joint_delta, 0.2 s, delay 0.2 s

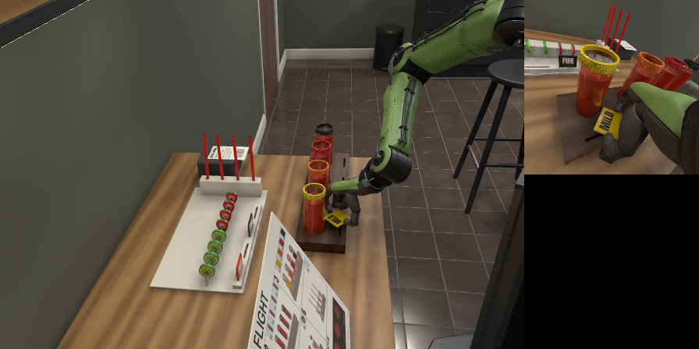R joints -43 48 115 -82 143, 203 -470 881, 23 -7 -97, -30 -95 -1, 28, tips 17 17 107, 16 76 108, 6 45 64, -10 42 58. Torso joints 850. Base. Camera 1046 -23 1644, -65 -53 -55, -60 80 -6

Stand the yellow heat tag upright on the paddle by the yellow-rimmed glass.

R489492546506453485t500504499i501495499m500500500r500499501 B500500500
